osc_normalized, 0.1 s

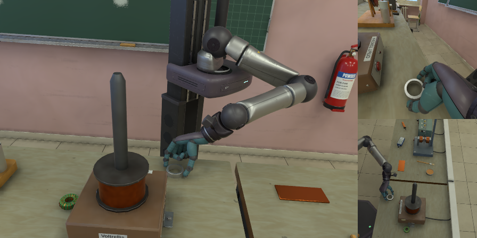R 240 -351 18, 10 -48 -87, -98 -20 0, 40, tips 15 9 124, 15 84 126, 6 44 75, -10 40 66, -21 39 60. Camera 737 -841 549, -63 62 -46, 68 73 6

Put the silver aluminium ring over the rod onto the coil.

[0.000, 0.000, 0.000, 0.000, 0.000, 0.000, 0.22, 0.000, -0.035, 0.006, -0.006, 0.032, 0.000, 0.000, 0.000, 0.006, 0.000, 0.000, 0.012, 0.000, 0.000, 0.006]
